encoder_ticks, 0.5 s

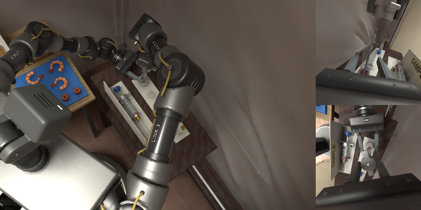R joints 107 -11 -125 68 -60 29 -107, 576 18 203, 0 0 -100, 99 15 0, 41. L joints 60 24 -110 59 21 49 -110, 580 31 91, 1 -99 -10, -100 -1 0, 52. Torso joints 740. Base. Camera 70 -240 1248, 35 12 -93, 55 -83 10
3261,1921,625,2817,1370,2380,830,41,2733,2316,801,2720,2291,2609,794,52,740,0,0,2048

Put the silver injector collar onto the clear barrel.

3216,1889,624,2748,1357,2369,803,1,2727,2312,802,2710,2292,2615,793,52,744,0,0,2048
